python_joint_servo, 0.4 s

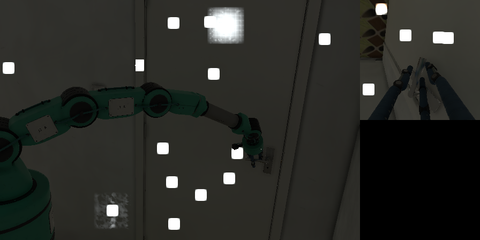R joints 0 70 10 35 35 40 -37, 1183 108 1010, 46 37 -81, -31 92 25, 42. Torso joints 285. Camera 122 -1168 1809, 41 85 -35, 91 -42 4
arm.servo_j([0.002, 1.221, 0.181, 0.617, 0.617, 0.702, -0.640])
arm.gripper.move(0.042)
torso.move(0.285)

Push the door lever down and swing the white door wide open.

arm.servo_j([0.002, 1.221, 0.180, 0.618, 0.612, 0.705, -0.634])
arm.gripper.move(0.000)
